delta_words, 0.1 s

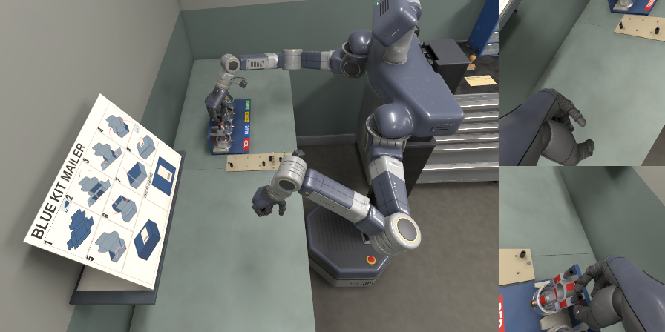R -213 916 1044, 0 100 0, -71 0 -70, 7, tips 9 32 124, 22 62 126, 7 45 72, -9 41 65, -21 40 57. L 2 833 508, 24 96 -11, 87 -26 -42, 12, tips 15 -27 124, 15 -65 125, 7 -43 74, -10 -40 66, -22 -39 60. Base. Camera 1074, -7 77 64, 100 9 0

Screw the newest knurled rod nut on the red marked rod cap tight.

R right 0 close 7t495507500i504493499m500500500r500500500l500500500 L right 0 close 1t500500500i499500500m500500500r500500500l500500500
